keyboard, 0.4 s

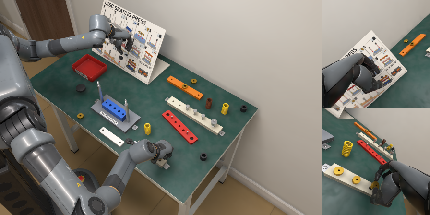R -2 1176 654, 0 100 1, 73 0 68, 10, tips 17 26 108, 25 60 109, 6 44 68, -13 40 60. L -176 1018 1145, 1 100 0, -73 1 -69, 20, tips 17 -28 124, 25 -65 124, 6 -65 124, -13 -40 67. Base. Camera 1222, 0 79 62, 100 0 0

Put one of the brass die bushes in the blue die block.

R> a23 r71 w27 x3 middle 0 0 -1 ring 0 1 -1
